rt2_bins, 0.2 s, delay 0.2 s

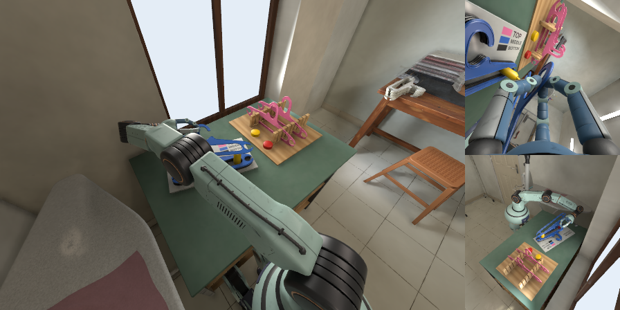R 592 -60 181, -20 -93 -30, -10 -28 95, 1, tips 0 -10 146, 5 5 146, -7 5 144. Base. Camera 40 163 668, 52 -40 -75, -61 -80 0

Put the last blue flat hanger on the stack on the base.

0 127 128 110 122 120 125 255 128 128 128 128 128 128 128 128 128 128 128 128
